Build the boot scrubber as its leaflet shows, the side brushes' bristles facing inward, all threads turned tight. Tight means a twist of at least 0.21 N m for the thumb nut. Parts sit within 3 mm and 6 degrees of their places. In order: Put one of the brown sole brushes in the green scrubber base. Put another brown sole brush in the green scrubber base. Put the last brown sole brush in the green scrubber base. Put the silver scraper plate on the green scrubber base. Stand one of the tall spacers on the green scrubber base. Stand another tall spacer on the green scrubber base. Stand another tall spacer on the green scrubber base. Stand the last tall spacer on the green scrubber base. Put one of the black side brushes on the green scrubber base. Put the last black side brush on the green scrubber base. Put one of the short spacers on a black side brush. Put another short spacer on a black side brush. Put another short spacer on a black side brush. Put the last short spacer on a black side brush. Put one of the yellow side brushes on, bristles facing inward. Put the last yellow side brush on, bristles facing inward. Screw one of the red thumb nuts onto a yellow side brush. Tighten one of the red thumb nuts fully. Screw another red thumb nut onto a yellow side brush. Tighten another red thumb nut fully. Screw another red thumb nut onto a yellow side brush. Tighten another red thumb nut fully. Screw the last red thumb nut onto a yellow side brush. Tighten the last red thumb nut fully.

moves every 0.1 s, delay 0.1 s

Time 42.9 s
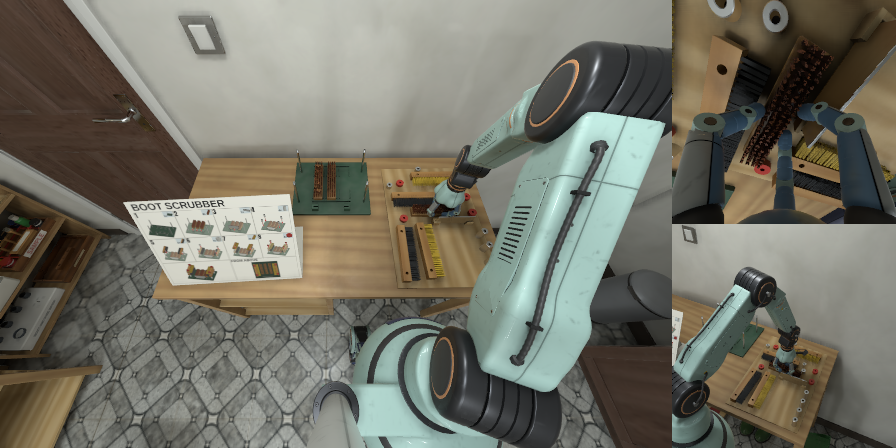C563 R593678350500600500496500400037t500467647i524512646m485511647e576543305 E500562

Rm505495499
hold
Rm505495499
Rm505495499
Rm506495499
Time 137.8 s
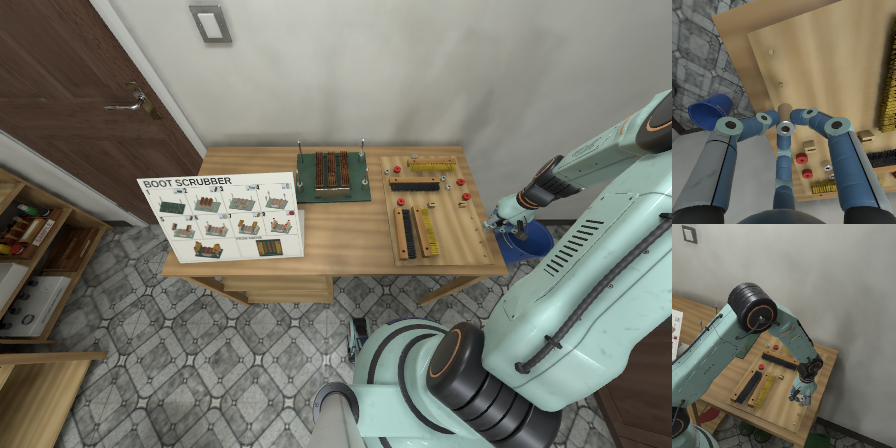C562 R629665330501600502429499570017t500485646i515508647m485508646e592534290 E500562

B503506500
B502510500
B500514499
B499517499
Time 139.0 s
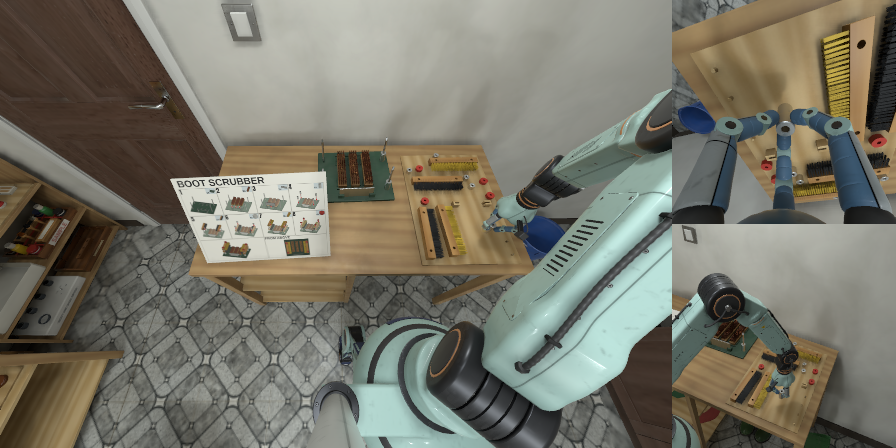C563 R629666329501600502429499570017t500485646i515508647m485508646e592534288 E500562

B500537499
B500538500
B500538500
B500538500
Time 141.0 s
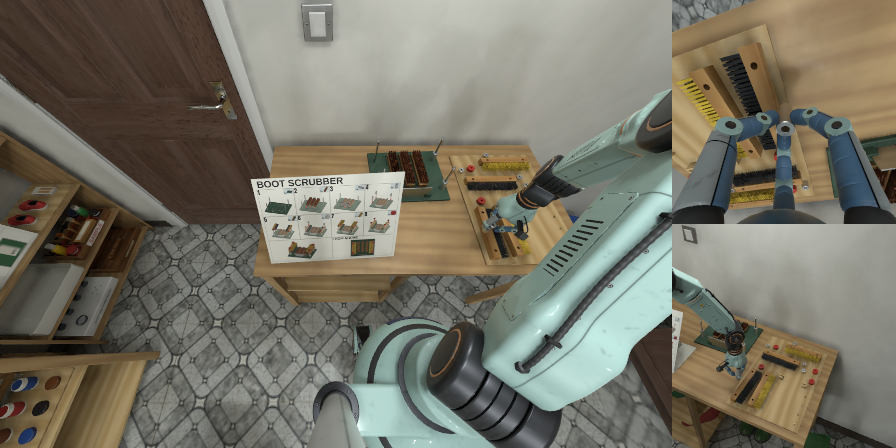C563 R629666329501600502429499570017t500485646i515508647m485508646e592534288 E500562

R491496509
R481493519
R472490528
R467488534
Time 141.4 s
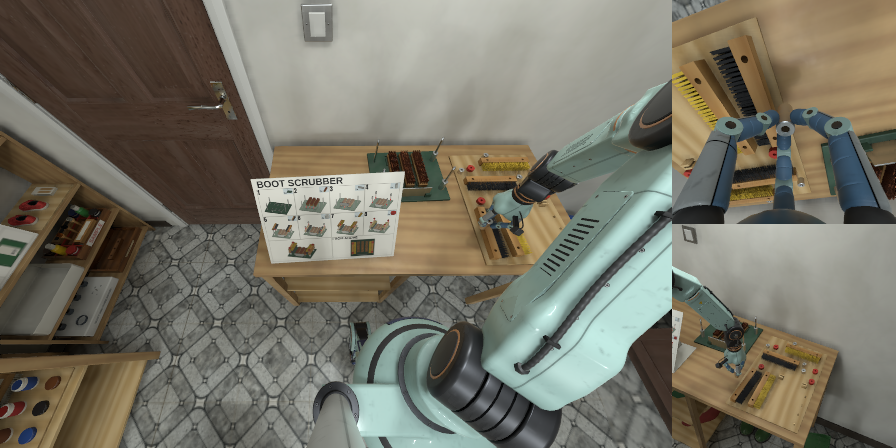C563 R625664333501600502429500570017t500485646i515508647m485508646e590534290 E500562

R465487536
R465488536
R464488536
R465487535
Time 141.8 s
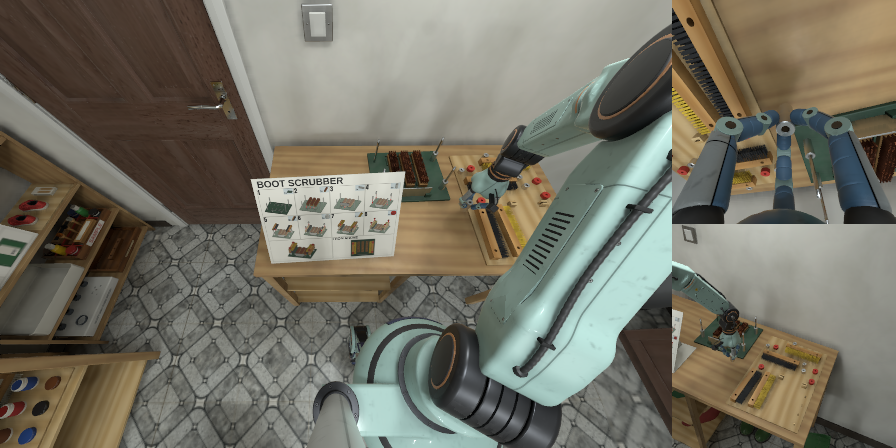C563 R610659349502600502429500570017t500485646i515508647m485508646e580533294 E500562

R465487536501500501500
R464488536
R464488536501500501500
R465488536502500500500
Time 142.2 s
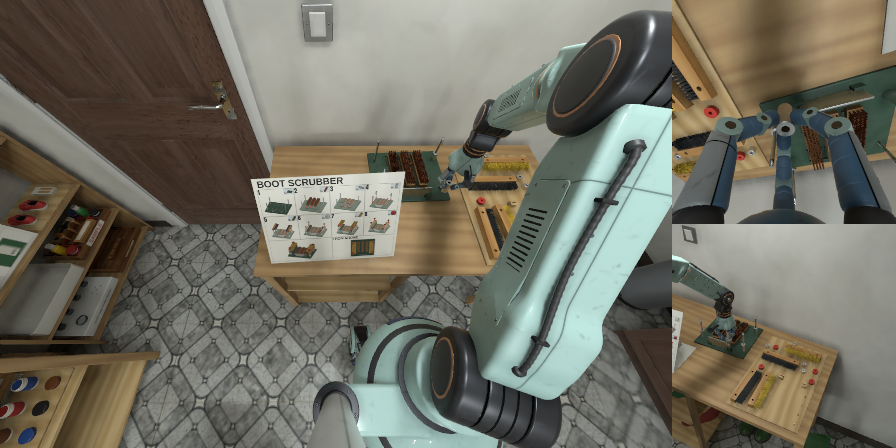C563 R595653364501600502429500570017t500485646i515508647m485508646e572535299 E500562

R465488535502500500500
R465488536502500501500i493496497m507496497
R465488536502500501500
R465488536502500501500t500505498i492496496
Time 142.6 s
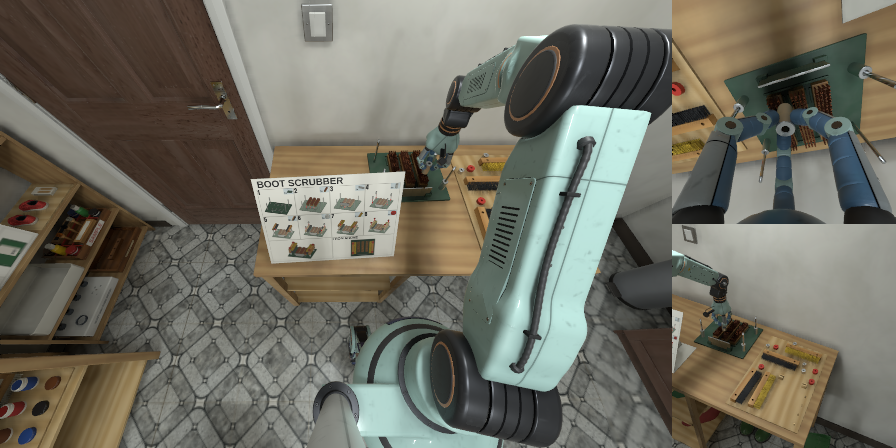C563 R579648381501600504429498570017t500485646i515508647m485508646e565540305 E500562

R465488536502500500500m508495496
R465488535502500500500t500506498i491495496
R464488536502500501500m509495496
R465488536503500501500t500506497i492496496
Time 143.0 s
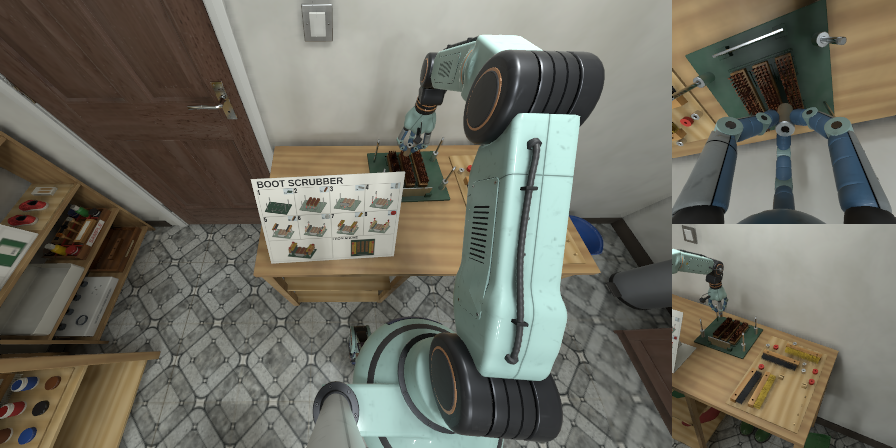C563 R563643397501600506429497570016t500485647i514508646m485508646e558548312 E500562

R465488536
R467489533502500500500
R474492527
R482494519
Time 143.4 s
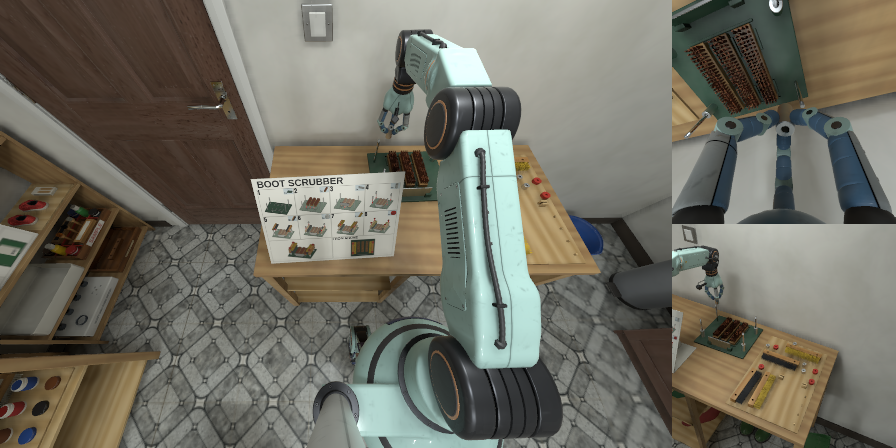C563 R548637412501600509429495570016t500485646i514508646m485508646e551564320 E500562

R492497509
hold
hold
R501501501501500500500
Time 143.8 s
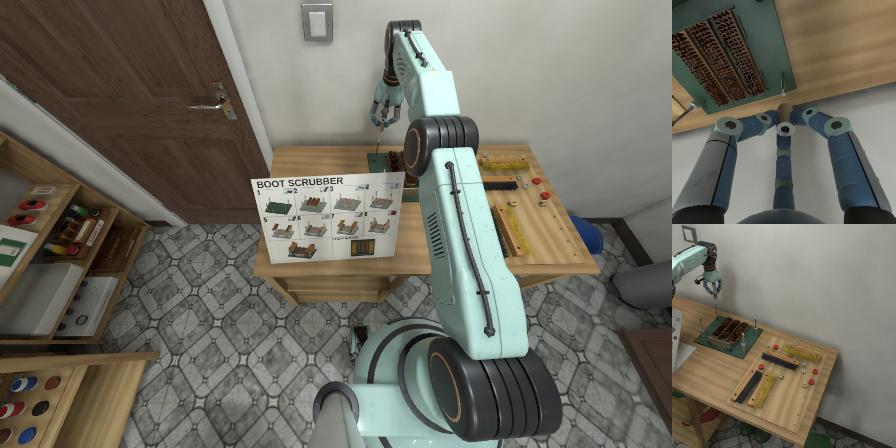C563 R543636417501600509429494570016t500485646i514508646m485508646e548578324 E500562

hold
R500499500
hold
hold
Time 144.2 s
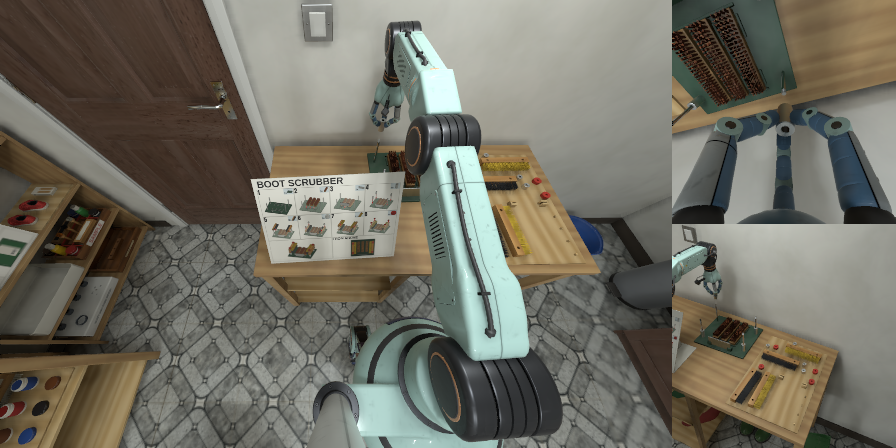C563 R543636417501599510429494570016t500485646i514508646m485508646e548576324 E500562

R500509498499500500500
R500518497497500500500
R500519497497500500500
R500516499
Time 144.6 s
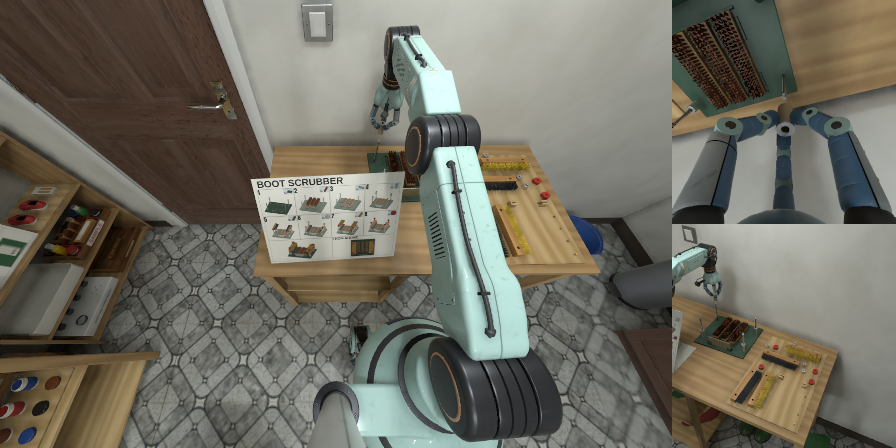C563 R543640416501600508429495570016t500485646i514508646m485508646e548578325 E500562

R500512499499500500500
R500509499
R500507500
R500506500
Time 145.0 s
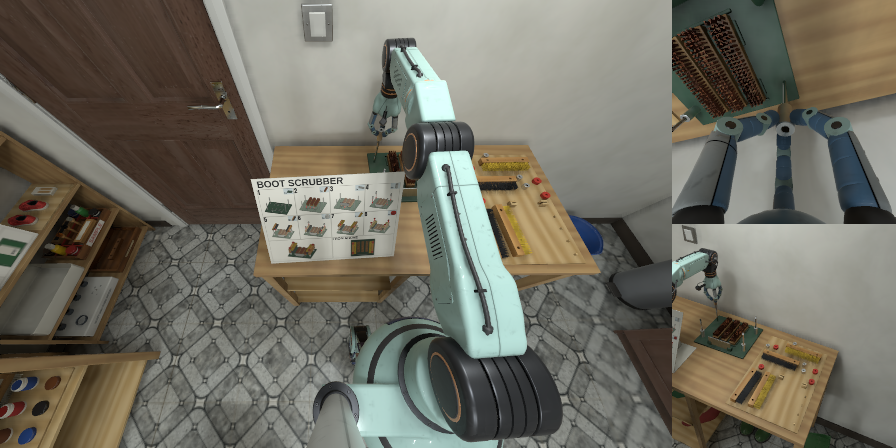C563 R543645416501600506429496571016t500485646i514508646m485508646e548581325 E500562

hold
hold
hold
R500511500
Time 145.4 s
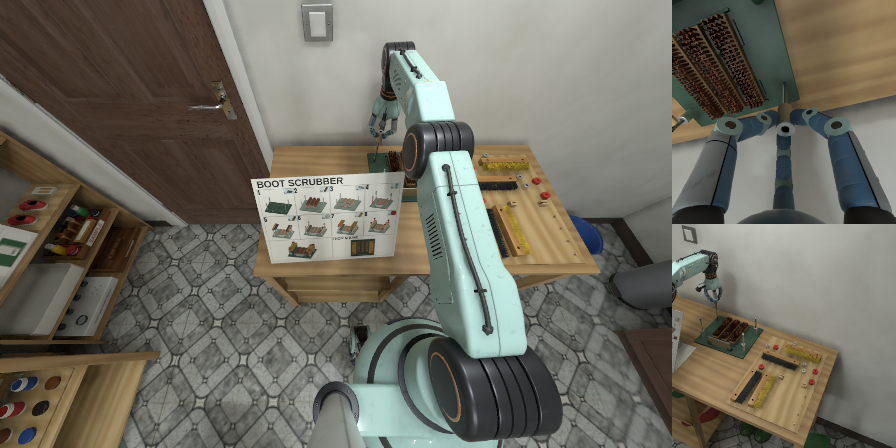C563 R543647416501600506429496571016t500485646i514508646m485508646e548581325 E500562

R500522500
R500529501
R500531501
R500532500
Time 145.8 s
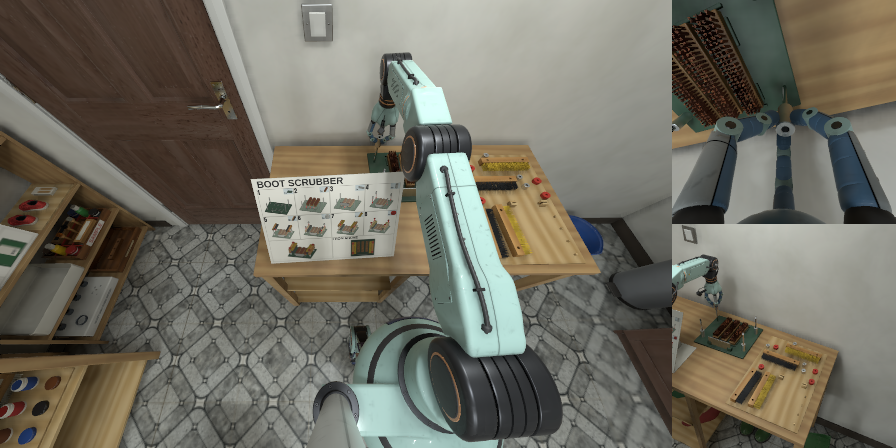C563 R543655416501600506429496571016t500485646i514508646m485508646e548584326 E500562

R500532500
R500530500
R500528500
R501521500
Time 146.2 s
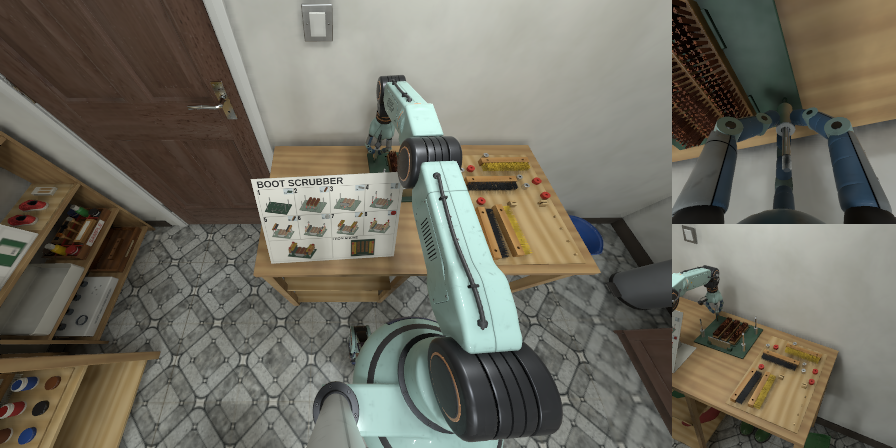C563 R543669416501600506429497571016t500485646i514508646m485508647e548591327 E500562

R501514500
R500507500
hold
hold
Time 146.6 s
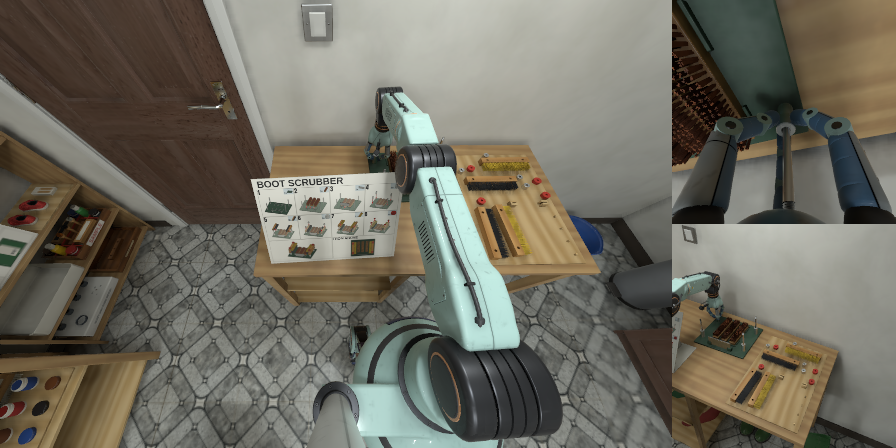C563 R544676416501600506429496571016t500486646i514509646m485509647e548596327 E500562

Rt500502499i496497498m505497498
Rt500499500i500500501m501500500
Rt500498500i502501500m498501500
Rt500496500i504502500m496502500
Rt500492500i506504499m494504499
Ri505503500
Rm498502500
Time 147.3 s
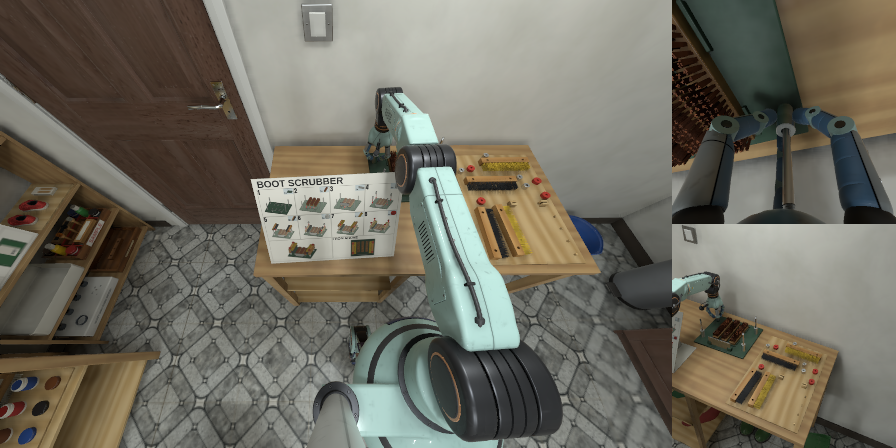C563 R543676416501600506429496571025t500480646i518511647m481511647e548595327 E500562

hold
hold
hold
R500489500
R500477500t500499500
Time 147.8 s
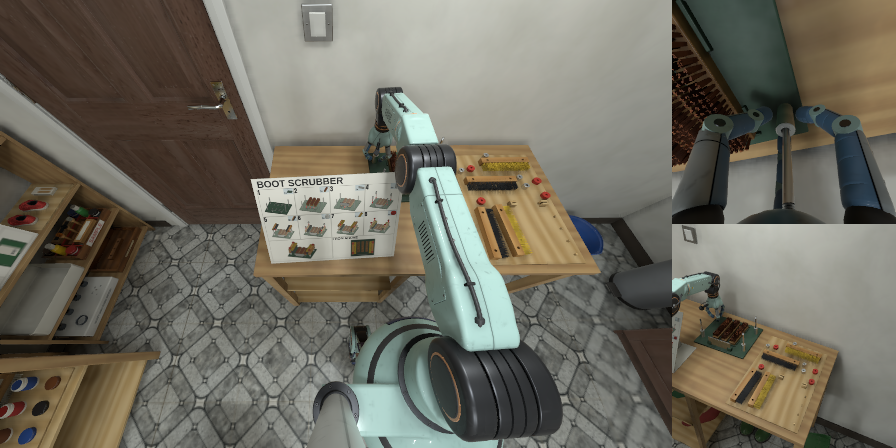C563 R543676416501600506429496571032t500476646i521512647m479513647e548595327 E500562

R500464500
R500458499
R500455499
R500458499
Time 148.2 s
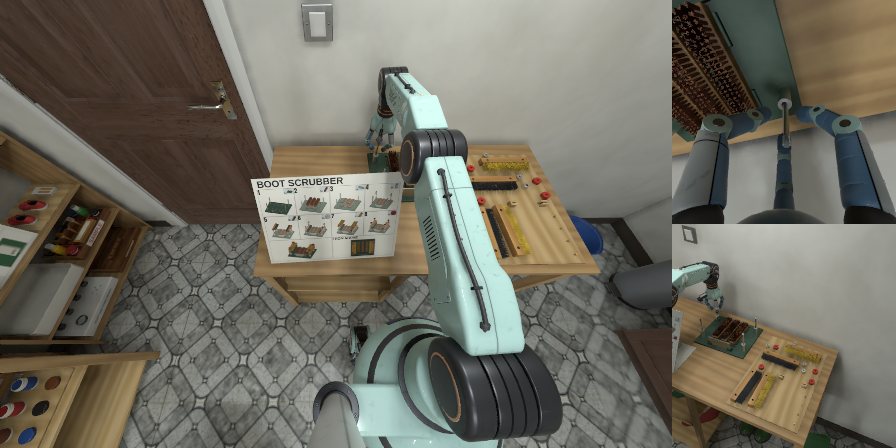C563 R543659416501600506429496571033t500475646i521512647m479513647e548586326 E500562

R500467500
R500479500
R500490500
hold
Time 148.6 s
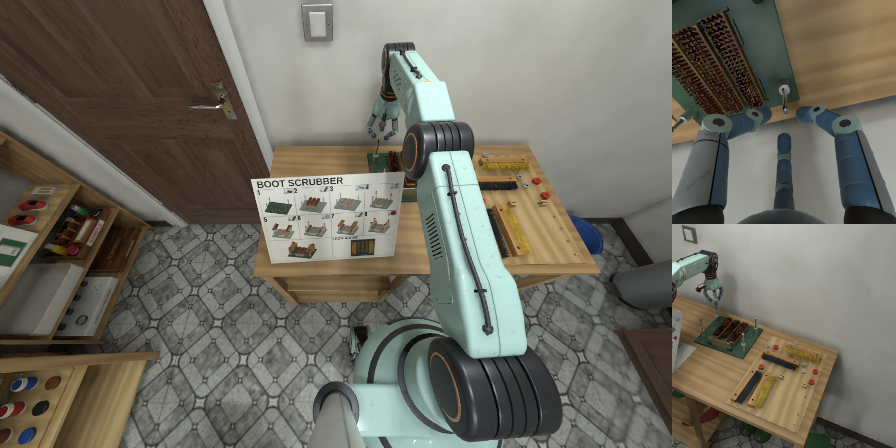C563 R543646416501600506429496571033t500475646i521512647m479513647e548581325 E500562

R500500500
hold
hold
B500496500
